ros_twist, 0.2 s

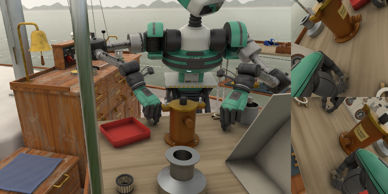R 491 -218 895, -1 0 -100, 67 74 0, 6, tips 15 32 124, 16 59 125, 6 45 63, -10 43 56, -22 41 51. L 536 55 895, 1 0 -100, -74 67 -1, 6, tips 15 -31 124, 16 -60 126, 7 -44 66, -10 -41 59, -22 -40 54. Base. Camera 1340 -216 1309, -94 -3 -35, -3 100 -1

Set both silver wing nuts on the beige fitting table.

right_twist: {linear: {x: -0.001, y: 0.001, z: 0.006}, angular: {x: 0.00, y: 0.00, z: 0.00}}
right_gripper: {position: 0.007}
right_thumb: {thumb_x: -0.001, thumb_y: -0.027, thumb_z: 0.005}
right_index: {index_x: -0.003, index_y: 0.026, index_z: 0.005}
right_middle: {middle_x: 0.000, middle_y: 0.000, middle_z: 0.000}
right_ring: {ring_x: 0.000, ring_y: 0.000, ring_z: 0.000}
right_little: {little_x: 0.000, little_y: 0.000, little_z: 0.000}
left_twist: {linear: {x: 0.000, y: 0.000, z: 0.005}, angular: {x: 0.00, y: 0.00, z: 0.00}}
left_gripper: {position: 0.007}
left_thumb: {thumb_x: -0.001, thumb_y: 0.023, thumb_z: 0.003}
left_index: {index_x: -0.001, index_y: -0.020, index_z: 0.003}
left_middle: {middle_x: 0.000, middle_y: 0.000, middle_z: 0.005}
left_ring: {ring_x: 0.000, ring_y: -0.003, ring_z: 0.006}
left_little: {little_x: 0.000, little_y: 0.000, little_z: 0.000}
cmd_vel: {linear: {x: 0.000, y: 0.000}, angular: {z: 0.00}}
